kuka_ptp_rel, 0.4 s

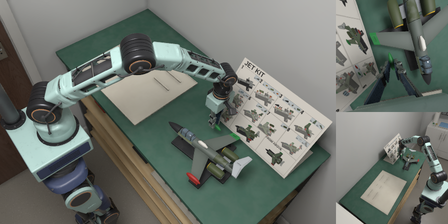R joints 35 53 14 75 -14 54 -112, 565 -272 104, -1 1 -100, -100 -5 1, 15. Torso joints 455. Base. Camera -74 -754 1203, 38 47 -80, 78 -62 0

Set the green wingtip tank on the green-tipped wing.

PTP_REL {A1 2.26, A2 10.34, A3 1.11, A4 -21.59, A5 -0.98, A6 11.08, A7 -10.52}
GRIP(12.0)
